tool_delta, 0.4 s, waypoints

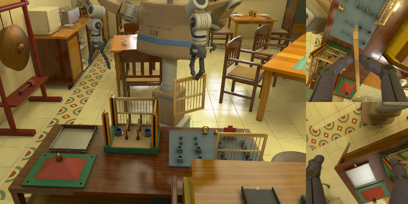R -327 525 1479, 0 100 1, 87 1 -49, 126, tips 0 -74 146, 0 74 147. L 186 436 1062, -1 100 -1, 40 0 -91, 2, tips 0 9 145, 0 -9 146. Base. Camera 854, 0 47 88, 100 1 0

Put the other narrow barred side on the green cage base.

R500499500i500500500 L455429495500498448498t500481490i500528483 B500500500
